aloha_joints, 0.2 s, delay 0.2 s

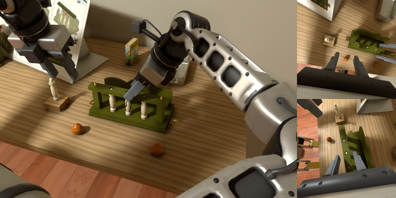R joints 103 39 -88 94 -54 75 -46, 434 -49 105, -12 56 -82, 98 21 0, 41. L joints 148 33 -113 121 -60 73 91, 354 91 152, 31 -4 -95, 22 -97 12, 45. Torso joints 235. Base. Camera 24 -313 471, 68 37 -63, 49 -87 2
[2.587, 0.580, -1.969, 2.106, -1.043, 1.275, 1.587, 0.41, 1.806, 0.673, -1.539, 1.649, -0.940, 1.305, -0.806, 0.37, 0.235, 0.000, 0.000, 0.000]

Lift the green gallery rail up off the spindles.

[2.586, 0.580, -1.970, 2.106, -1.043, 1.275, 1.588, 0.41, 1.772, 0.684, -1.550, 1.672, -0.966, 1.269, -0.816, 0.00, 0.235, 0.000, 0.000, 0.000]
